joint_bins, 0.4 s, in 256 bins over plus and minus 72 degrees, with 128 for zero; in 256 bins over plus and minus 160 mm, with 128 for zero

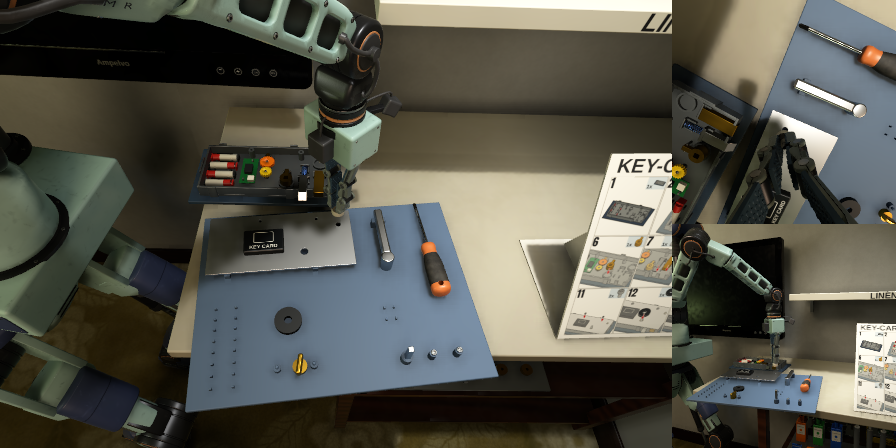R joints 17 43 57 108 -45 55 7, 455 201 92, 1 0 -100, 81 -59 1, 7. Torso joints 309. Base. Camera 506 -229 613, -7 59 -81, 99 16 3

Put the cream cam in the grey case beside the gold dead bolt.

100 125 120 124 136 127 183 8 128 128 128 128
